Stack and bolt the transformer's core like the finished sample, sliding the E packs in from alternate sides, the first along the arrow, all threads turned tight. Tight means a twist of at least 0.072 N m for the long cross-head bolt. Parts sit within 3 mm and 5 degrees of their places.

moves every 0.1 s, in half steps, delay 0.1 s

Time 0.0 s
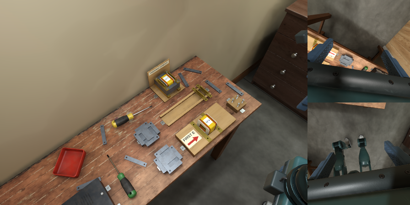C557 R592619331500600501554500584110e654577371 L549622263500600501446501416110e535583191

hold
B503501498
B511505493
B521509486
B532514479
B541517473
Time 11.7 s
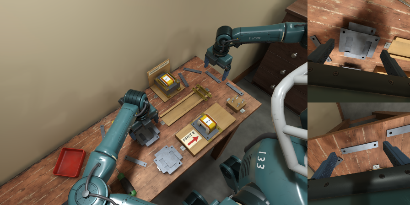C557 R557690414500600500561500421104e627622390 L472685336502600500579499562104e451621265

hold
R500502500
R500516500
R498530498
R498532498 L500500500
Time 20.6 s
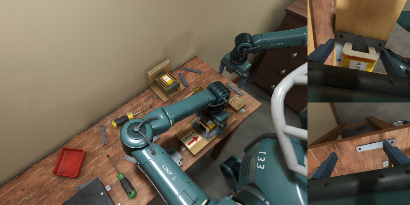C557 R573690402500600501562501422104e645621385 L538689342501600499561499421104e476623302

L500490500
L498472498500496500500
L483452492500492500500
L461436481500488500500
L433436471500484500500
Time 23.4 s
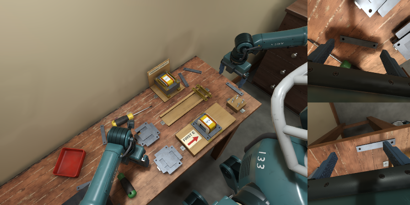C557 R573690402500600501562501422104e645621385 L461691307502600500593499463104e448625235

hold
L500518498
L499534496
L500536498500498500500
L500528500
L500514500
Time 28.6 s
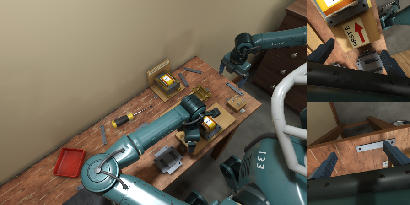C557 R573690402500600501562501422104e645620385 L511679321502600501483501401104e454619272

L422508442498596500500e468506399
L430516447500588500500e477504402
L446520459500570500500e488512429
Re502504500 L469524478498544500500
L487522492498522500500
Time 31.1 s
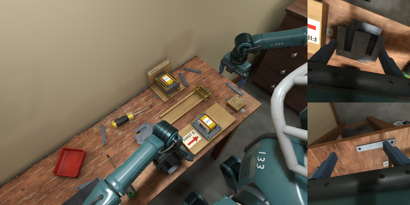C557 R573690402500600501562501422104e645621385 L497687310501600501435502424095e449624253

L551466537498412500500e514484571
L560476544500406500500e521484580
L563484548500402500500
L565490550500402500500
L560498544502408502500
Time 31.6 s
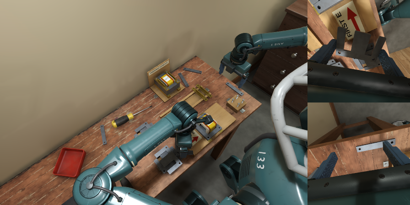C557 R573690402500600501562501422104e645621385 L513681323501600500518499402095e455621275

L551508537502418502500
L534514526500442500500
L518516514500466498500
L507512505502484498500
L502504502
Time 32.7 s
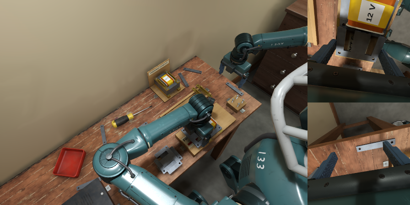C557 R573690402500600501562501422104e645621385 L522686329501600501561500421095e462624287

L525502519
L531500522
L534498526
L532500526
L525502521
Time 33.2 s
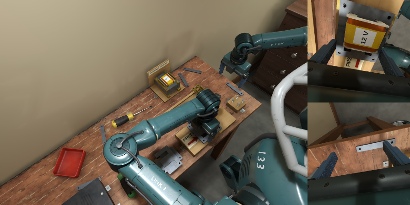C557 R573690402500600501562501422104e645621385 L530687335501600501561500421095e468624295

L518502514
L509502507
hold
hold
hold
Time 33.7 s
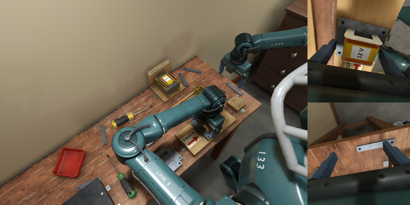C557 R573690402500600501562501422104e645621385 L533688338501600501561500421095e470625298

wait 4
R503490496 L500500498500500500510
R509480489 L498498498500500500509
R523484473 L491488493
R533498461500502500500 L482476484
R526510468 L455472464
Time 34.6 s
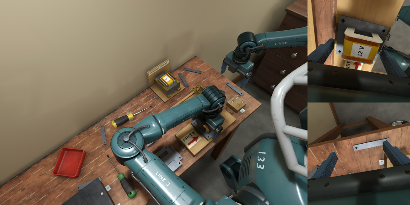C557 R577687397500600501562501421104e650621383 L532686337501600501561500421104e468623295

R514518482 L428476445e443478425
R503514492 L410484431
L403490424498500500500
L400496421
L400502421498500498500
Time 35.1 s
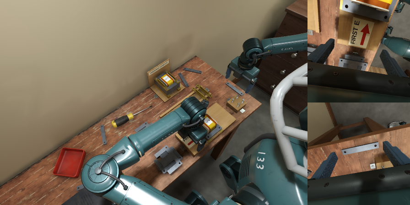C557 R579690394500600501561501421104e652622382 L510681320501600501561500421104e452621267

L407508428
L421514440e488508393
L450522460e497504434
L475526479
L491516493
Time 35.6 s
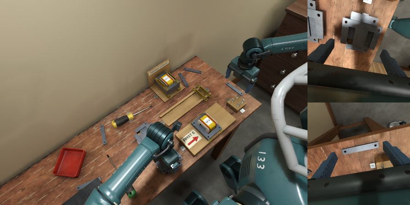C557 R579690394500600501561501421104e652622382 L490685304502600500561499421104e448623242

hold
hold
hold
R500516498
R497530494
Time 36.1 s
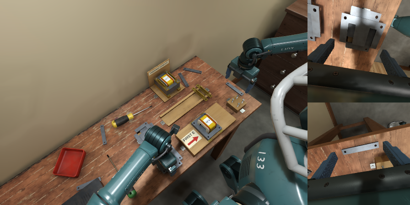C557 R579691394500600501561501421104e652622382 L490686304501600500561499421104e448624242

R497532496500498500500
R500526498
R500516498
R500506500500500500482
hold
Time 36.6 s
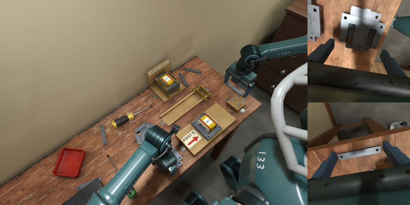C557 R579697393500600501562501422101e651624383 L490686304501600500561499421104e448624242

hold
hold
R500496500
R500482500
R496460497
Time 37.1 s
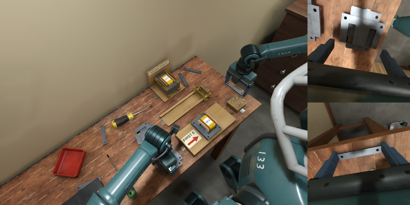C557 R579695393500600501562501422095e651624382 L490686304501600500561499421104e448624242

R485436482
R473422465
R456428441e468468514
R441442421e442464522
R433464410e423468525
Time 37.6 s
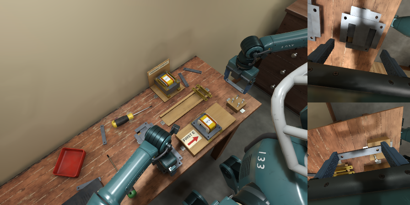C557 R569677381500600502562501422095e644616385 L490686304501600500561499421104e448623242

R429484405e408474524
R426498403e396480520
R429508405e389486513
R436520412
R446526427
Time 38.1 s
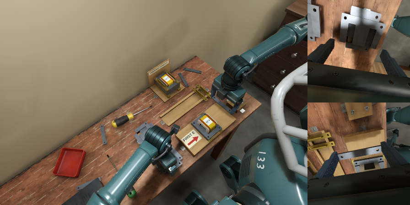C557 R550677355500600502562501422095e614612390 L490686304501600500561499421104e448623242

R463528452498502502500
R481524476
R493516491 L500500500
hold
hold
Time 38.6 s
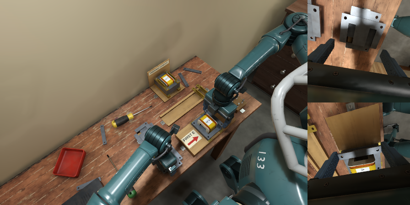C557 R544683348499600501561501421095e605614389 L490686304501600500561499421104e448623242

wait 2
R497512496
R493522495500498498500
R493520495
R495514495
hold
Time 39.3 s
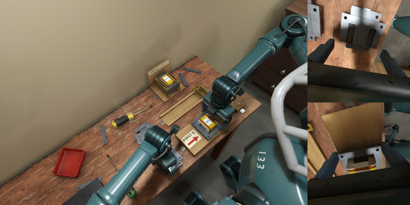C557 R543686347501600501562501422095e602616389 L490686304501600500561499421104e448624242

R498502500
hold
R500500500498500500500
hold
R500500500500500500510 L500498500
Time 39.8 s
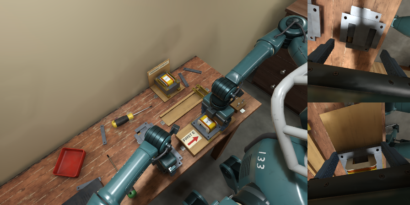C557 R543687347500600501562501422095e602617389 L490686304501600500561499421104e448624242

R500500500500500500509 L503490504
R500498502 L509484507
R499482510500492500500 L522488517
R495468525500482500460 L531498524500502500500
R488468562500466500460 L525510519
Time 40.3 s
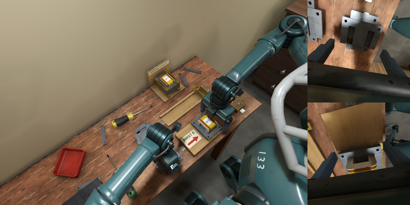C557 R543684349500600501566501425099e604615389 L493683306501600500561499421104e448623248

R481476599500450500460e535494503 L512516511
R478486622500442500460e533500504 L503512504
R477498630500438500460e521510503
R477506630500436500460e502514502
R475512630500436500500e492516501 L500500500
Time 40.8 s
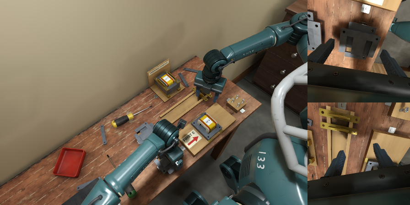C557 R538680378500600500594500465055e611616390 L495686308501600500561499421104e448624250

R475518630500436502500e480520501
R477522628502436502500
R478528618502440502500
R479532602502448500500
R487534568502464500500
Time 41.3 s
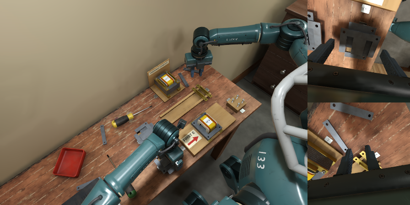C557 R532685413500600500598500522028e601623390 L495686308501600500561499421104e448624250

R492530533502480500500
R495518511502490502500
hold
R498500500500500500500
hold
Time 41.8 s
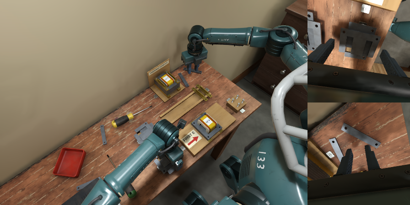C557 R531690420500600501594500535028e598625389 L495686308501600500561499421104e448624250

hold
L500516500
L500532500500498500500
L500534500
L502526500
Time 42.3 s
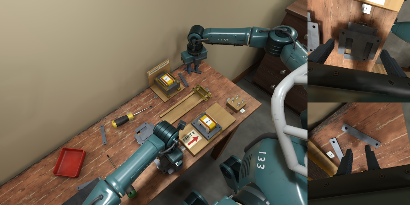C557 R530690420500600500594499535028e598625389 L495690308501600500561499421104e448626251

L502514500
L500504500500500500482
hold
hold
hold
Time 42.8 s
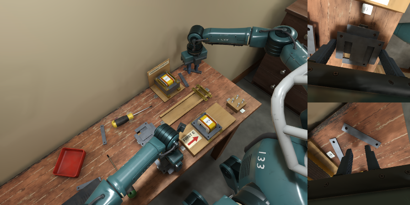C557 R530690420500600501594500535028e598625389 L496693308502600500561499421096e448627251

L500496500
L503482504
L512464511
L538452529
L563446548
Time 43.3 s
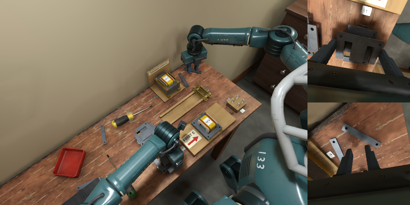C557 R530690420500600501594499535028e598625389 L498688310502600500562499421095e449624256

L579450562e531470609
L588456569e546470619
L594464572e556474616
L597470574500500500500
L597476574
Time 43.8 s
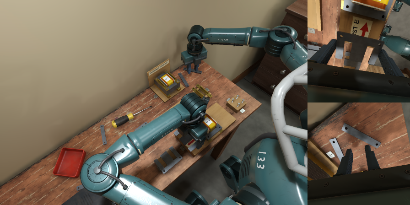C557 R530690420500600501594499535028e598625389 L521676328501600499561499421095e462617287

L597482574
L597494574502500500500
L591506573
L570526557
L546542538
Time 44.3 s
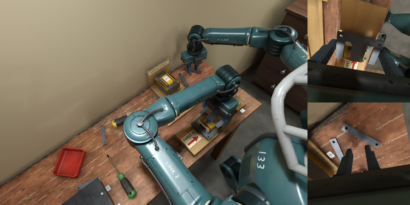C557 R530690420500600501594499535028e598625389 L546674348501600499561499421095e485617309

R500500500 L519542518
L500534502
L496518499
hold
hold
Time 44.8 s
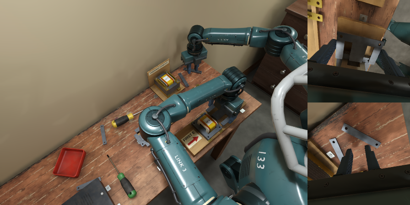C557 R530690420500600501594499535028e598625389 L550683351501600500561499421095e488621311

hold
L494508497
L489518495
L487516490
L482506486
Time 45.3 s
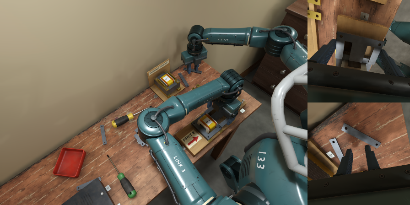C557 R530690420500600500594500535028e598625389 L548686350501600500561499421095e486623310

L475502481
L469500478
L466498474
L466498474
L473502479
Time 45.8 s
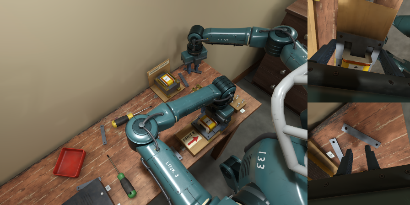C557 R530690420500600500594500535028e598625389 L540686344501600500561499421095e477622304

L482504486
L491502493
hold
hold
L500500500500500500510
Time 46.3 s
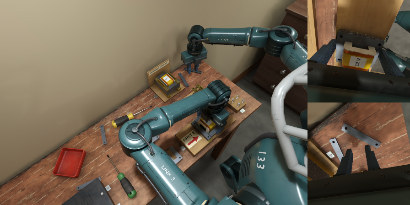C557 R530690420500600500594500535028e598625389 L538686342501600500561499421095e475622302

L500500500500500500509
hold
hold
L500496500
L498480500
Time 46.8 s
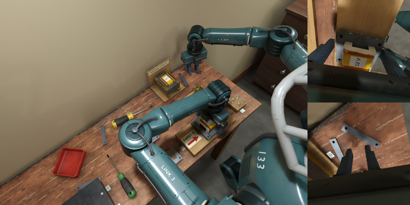C557 R530690420500600501594499535028e598625389 L538686342501600500561499421104e475622302

L490460499
L465442495
L436434490500494500500
L407444486500468500500
L387458485498438500500
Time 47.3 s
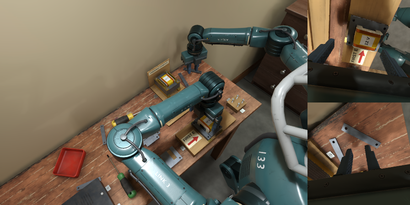C557 R530690420500600500594500535028e598625389 L524672340501600500569499428104e466615292

L379474484498418500500
L377486486498408500500
L375496487498406500500e462496424
L373502489500406500500e468498428
L375508489500406502500e475502437
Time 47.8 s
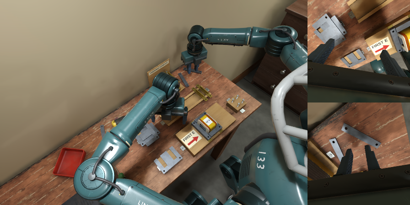C557 R530690420500600500594500535028e598625389 L490668336502600500600498505104e454614270

L376512491498406502500e480508444
L376518493498406500500e486510457
L376522495498406500500
L378528496498406502500
L381534500498406502500
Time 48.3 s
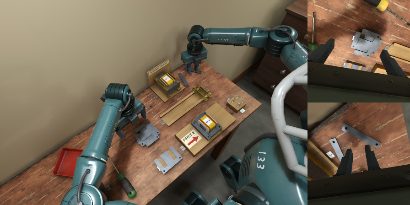C557 R530690420500600501594500535028e598625389 L455674334502600500557499582104e450617260

L384542506500406502500
L390546511500408502500
L410552518498420500500
L434552523498434500500
L464542519500458502500
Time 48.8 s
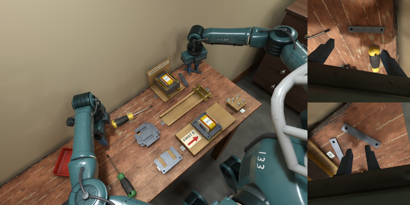C557 R530690420500600501594499535028e598625389 L428687336502600500480501598104e452624267

L486528514500480502500
L497514506500492502500
L501504504
hold
hold
hold
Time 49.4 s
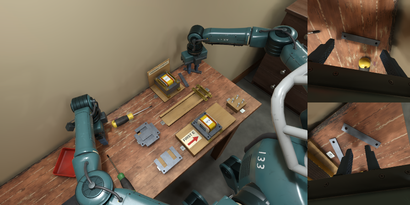C557 R530690420500600501594499535028e598625389 L426691338501600500471500596104e453626269

L496510503
L492522503500502500500
L494528501
L494524501
L496520503
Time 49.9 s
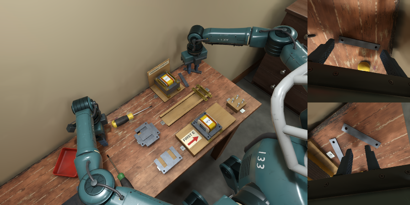C557 R530690420500600501594499535028e598625389 L425696338501600500471500596104e453628271

L500518502
L500510500
L500502500502500500482
L500500500
hold
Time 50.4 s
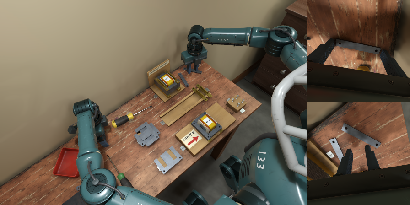C557 R530690420500600501594500535028e598625389 L424698338501600501471500596104e453629271

hold
hold
hold
L500496500
L500480500
